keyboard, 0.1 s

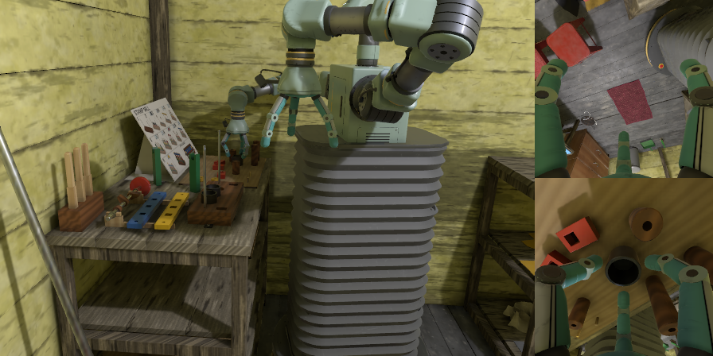R -114 436 1813, 0 100 0, 98 0 20, 61, tips 0 -39 146, 33 19 147, -34 19 147. L 68 184 931, 0 100 0, -9 0 100, 142, tips 0 82 147, 71 -41 147, -71 -41 147. Base. Camera 1253, 1 29 96, 100 -3 0

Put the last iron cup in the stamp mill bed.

R> f3 x8 thumb 0 3 0 index -2 -1 0 middle 2 -1 0
